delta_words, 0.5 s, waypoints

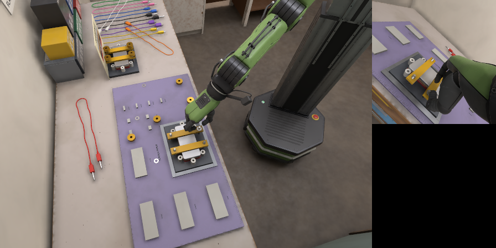R 45 654 376, -1 100 0, -88 -1 -48, 11, tips 18 29 106, 18 65 108, 7 43 74, -10 40 66. Base. Camera 728, 0 86 51, 100 -1 0

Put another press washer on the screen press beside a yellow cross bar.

R right 172 down 2 near 70 tipaway 2 ccw 28 tipleft 2 open 1t500500500i500499500m500500500r500500500 B500500500
